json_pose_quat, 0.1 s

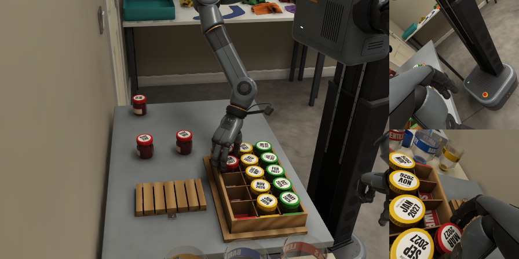R 460 66 84, -1 2 -100, 89 46 0, 59, tips 17 9 124, 27 84 125, 6 84 125, -13 40 66. L 262 441 128, 0 0 -100, 30 95 0, 60, tips 16 -8 124, 27 -85 125, 6 -85 125, -13 -40 67. Camera 956 889 793, -36 -77 -53, -91 42 0
{"right": {"position": [0.460, 0.066, 0.084], "rotation": [0.010, -0.520, -0.854, -0.005], "gripper": 0.059, "thumb": [0.017, 0.009, 0.124], "index": [0.027, 0.084, 0.125], "middle": [0.006, 0.084, 0.125], "ring": [-0.013, 0.040, 0.066]}, "left": {"position": [0.262, 0.441, 0.128], "rotation": [0.002, 0.150, 0.989, 0.000], "gripper": 0.060, "thumb": [0.016, -0.008, 0.124], "index": [0.027, -0.085, 0.125], "middle": [0.006, -0.085, 0.125], "ring": [-0.013, -0.040, 0.067]}}

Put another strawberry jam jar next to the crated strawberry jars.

{"right": {"position": [0.460, 0.067, 0.091], "rotation": [0.011, -0.519, -0.854, -0.006], "thumb": [0.017, 0.008, 0.124]}, "left": {"position": [0.261, 0.441, 0.128]}}
